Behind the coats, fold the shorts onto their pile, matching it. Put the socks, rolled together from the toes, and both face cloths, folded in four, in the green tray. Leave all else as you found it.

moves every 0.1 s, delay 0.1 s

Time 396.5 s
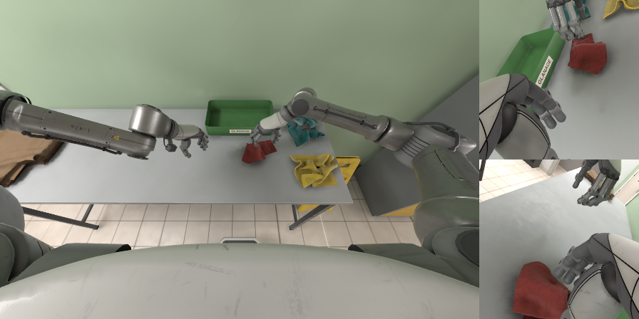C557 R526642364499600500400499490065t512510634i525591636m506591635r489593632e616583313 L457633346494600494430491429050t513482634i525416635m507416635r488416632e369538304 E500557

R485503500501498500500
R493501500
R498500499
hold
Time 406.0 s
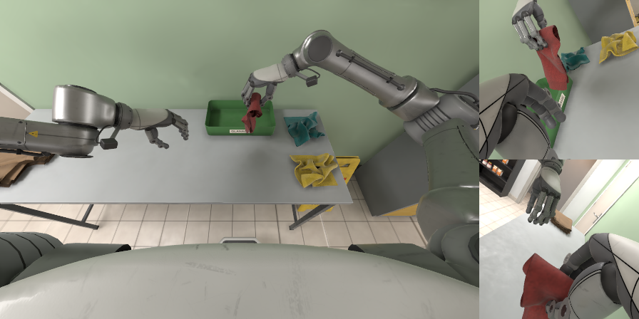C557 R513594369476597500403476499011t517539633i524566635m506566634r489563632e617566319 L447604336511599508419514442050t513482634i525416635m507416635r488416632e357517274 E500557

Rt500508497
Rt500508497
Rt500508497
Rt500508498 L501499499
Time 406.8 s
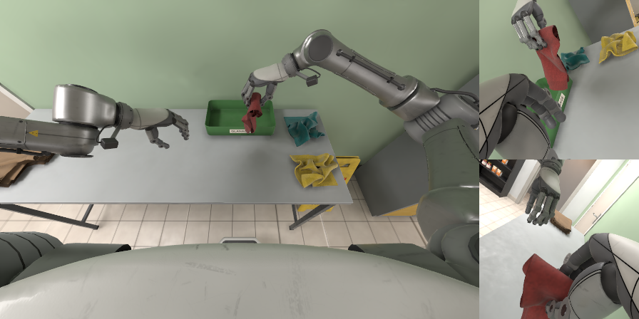C557 R513594369476597500403476499010t517539633i524566635m506566634r489563632e617566319 L448604336511599508419514442050t513482634i525416635m507416635r488416632e357517274 E500557

Rt500508497
Rt500508498
Rt500508498
Rt500508498
Rt500508497
R500500497500501500500t500508497 L500500499
R499502493t500508497 L498501500
R497504489500502501500t500508498 L495503501500500501500
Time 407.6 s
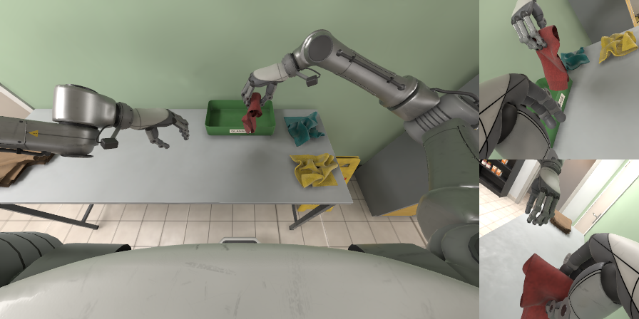C557 R513595368476597500403476500010t517539633i524566635m506566634r489563632e618567318 L447604336511599508419514442050t513482634i525416635m507416635r488416632e357518274 E500557

R495506485500503501500t500508498 L493506501499499502500
R493509481500505501500t500508498 L490508502498499502500
R491512477501506501500t500508497 L487510503498499503500
R490514475501507501500t500508497 L486511504498499503500
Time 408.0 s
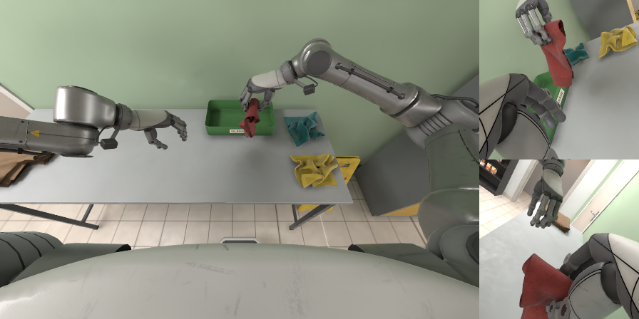C557 R510598362475597501403475505011t517539633i524566635m506566634r489563632e620569315 L444607337509599506420511441050t513482634i525416635m507416635r488416632e357517274 E500557

R489514475500507501500t500508497 L486512504498499503500
R489515476500508502500t500508498 L485512505498498503500
R489517476500508502500t500508498 L485512505498498504500
R489518477501508502500t500509498 L486512505498498504500e503500508
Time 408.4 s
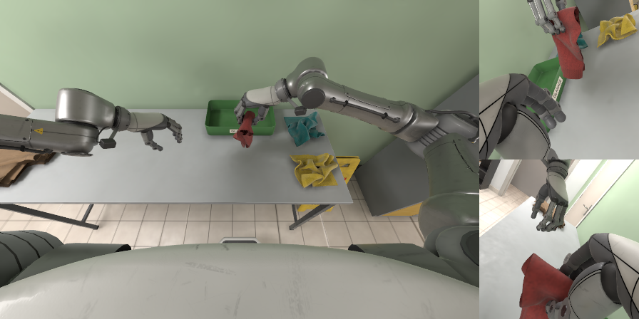C557 R506604353474596504405474515011t517539633i524566635m506566634r489563632e622577312 L437613339505600503421506439050t513482634i525416635m507416635r488416632e358516276 E500557

R490519479501508503500t500509497 L488511504497498504500e502503508
R491522483501508503500t500509497 L489511504497498504500e501505507
R492526490501506504500t500509497 L489511504497499504500e502506508
R491527497501504504500t500508497 L490511504498499504500
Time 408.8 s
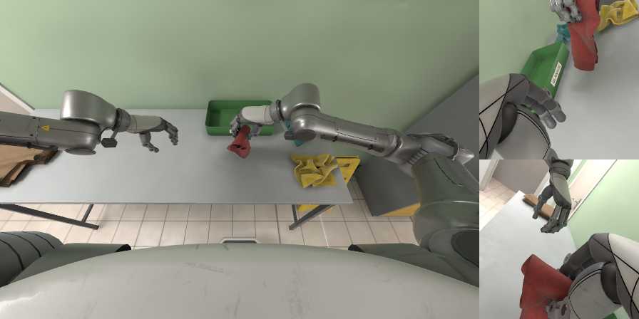C557 R502612346472596508408471525010t517540633i524566635m506566634r489563632e621588307 L432617341500600499422500438050t513482634i525416635m507416635r488416632e358517277 E500557

R489526503501501504500t500508497 L491510503498499504500
R486524507501499504500t500508497 L492510503499499503500e501505507
R483522509501497504500t500509497 L493509502499499502500e500507505
R482520509502496504500t500509498i500494499 L494508502499499502500e500507505
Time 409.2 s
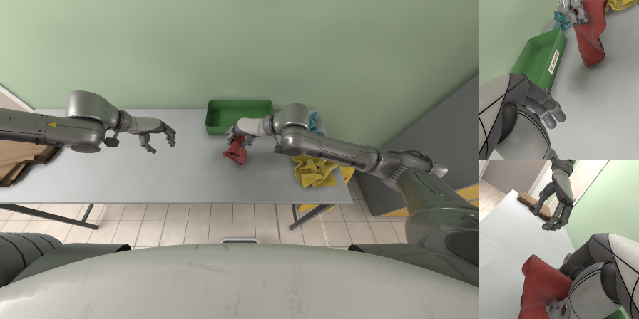C557 R497623347467594509410465527010t517539633i524566635m506566634r489563632e616599303 L428622343495600496423494437050t513482634i525416635m507416635r488416632e358519280 E500557

R482519509502496504500t500508498 L494507502e501506505
R481519510502496504500t500508497 L495507502499500501500e500505504
R480518510501496504500t500509497i499493498m500496499r500498499 L495507501499500501500e500506504
R479517510501497503500t500509497 L495506501
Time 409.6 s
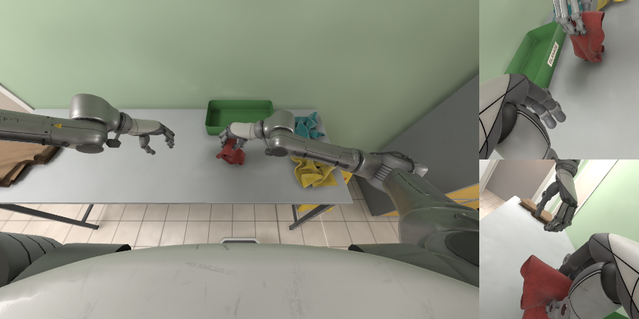C557 R487633352460591509411459520010t517539633i525565635m507566635r489563632e608603307 L425626344493600494423491436050t513482634i525416635m507416635r488416632e358522281 E500557

R478515510501497503500t500509497 L496505501500500501500
R478514509501497503500t500509497 L496505501
R479514510502497504500t500509497 L497504501499500501500
R481516508501495506500t500509497 L497504501
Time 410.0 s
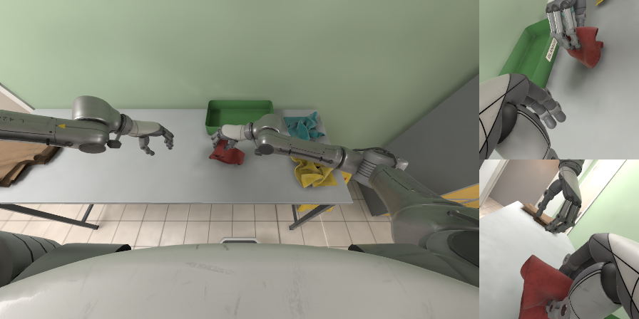C557 R478639356456590507412456515010t517539633i525565635m507566635r489562631e600604311 L422629345493600494423490436050t513482634i525416635m507416635r488416632e358523282 E500557

R485518507501493509500t500509497 L497504501
R494519507501493510500t500509497e490489513 L497504500500499501500
R501518506501494511500t500509498e489513496 L498503500
R504514503500493512500t500509498e485535480 L500502499499500501500
